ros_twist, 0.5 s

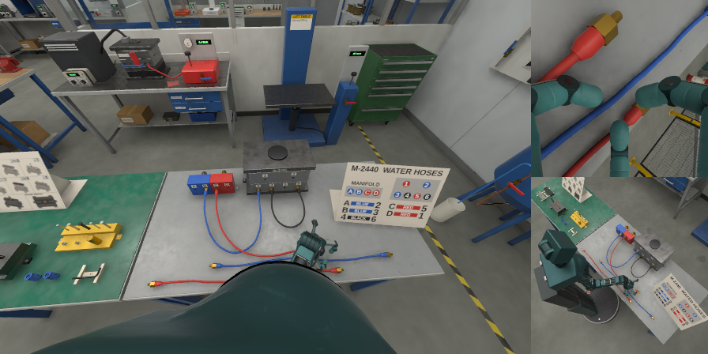R 371 -189 29, 3 -67 -74, -58 -62 53, 34, tips 0 -26 137, 21 12 136, -22 13 136. Base. Camera 105 17 819, 61 14 -78, 22 -98 0

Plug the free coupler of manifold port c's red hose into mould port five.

twist: {linear: {x: 0.068, y: 0.036, z: 0.046}, angular: {x: 0.15, y: -0.36, z: 0.00}}
gripper: {position: 0.034}
thumb: {thumb_x: 0.000, thumb_y: 0.002, thumb_z: 0.001}
index: {index_x: 0.000, index_y: 0.000, index_z: 0.000}
middle: {middle_x: 0.000, middle_y: 0.000, middle_z: 0.000}
cmd_vel: {linear: {x: 0.000, y: 0.000}, angular: {z: 0.000}}
